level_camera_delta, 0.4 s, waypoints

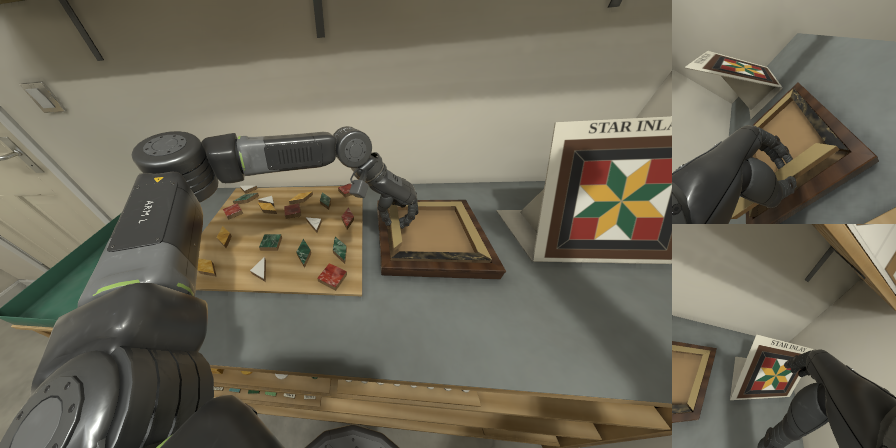R 408 62 279, 0 100 0, 58 0 81, 96, tips 15 -12 123, 21 106 124, 4 106 125, -13 107 122, -28 104 102. L 117 376 422, 0 100 9, -100 -1 10, 16, tips 15 -32 124, 24 -63 125, 7 -63 125, -10 -42 56, -22 -42 51. Base. Head 36 35. Camera 1290, -5 66 75, 100 8 0

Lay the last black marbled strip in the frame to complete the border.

R500500500500500500500 L501506500500501500485t502481493i499509497m499510496r500500500l501501501 B500500500
